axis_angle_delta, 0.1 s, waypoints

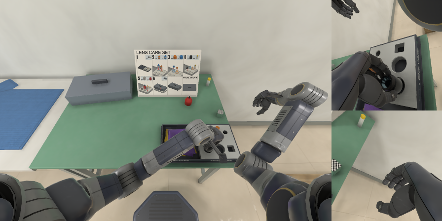R 521 -468 992, -1 0 -100, 98 -17 -1, 39, tips 15 20 125, 22 73 126, 3 74 126, -13 75 122, -28 76 110. L 359 -215 914, 0 0 -100, -50 87 0, 33, tips 15 -21 125, 21 -70 126, 4 -68 125, -12 -62 122, -28 -65 109. Base. Head 0 52. Camera 109 -2 1499, 62 0 -78, 0 -100 0

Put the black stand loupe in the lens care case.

right position: 0.0 0.0 -0.1; rotation: -0.25 -0.31 0.92 0.3; gripper: 3.9; thumb: 0.0 0.0 0.0; index: 0.0 0.0 0.0; middle: 0.0 0.0 0.0; ring: 0.0 -0.1 0.0; little: 0.0 -0.1 0.0
left position: 0.0 -0.1 -0.4; rotation: 0.59 -0.18 0.79 0.4; gripper: 1.9; thumb: 0.1 -1.5 -0.3; index: 0.0 0.9 -0.2; middle: 0.0 0.3 -0.1; ring: 0.0 0.0 0.0; little: 0.0 0.0 0.0
base: 0.0 0.0 0.0
head: 0.1 -0.1
